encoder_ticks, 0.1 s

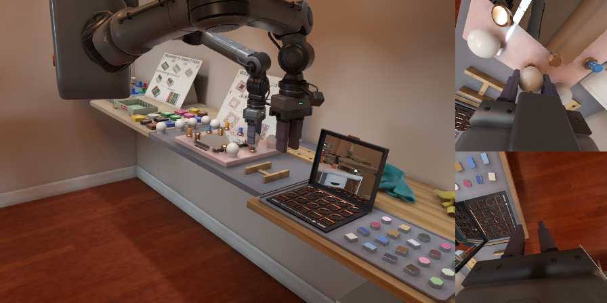R joints 128 62 -127 113 -81 15 28, 430 -370 242, 0 0 -100, -95 -32 0, 30. L joints 93 21 -115 74 -68 9 -79, 567 167 78, 0 0 -100, 68 73 0, 46. Torso joints 499. Base. Camera -5 -1192 543, 31 89 -33, 95 -31 5
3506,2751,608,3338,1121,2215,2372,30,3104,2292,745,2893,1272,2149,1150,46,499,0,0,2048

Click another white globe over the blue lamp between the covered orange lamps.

3506,2751,608,3338,1121,2215,2371,30,3079,2286,738,2876,1294,2136,1143,37,499,0,0,2048
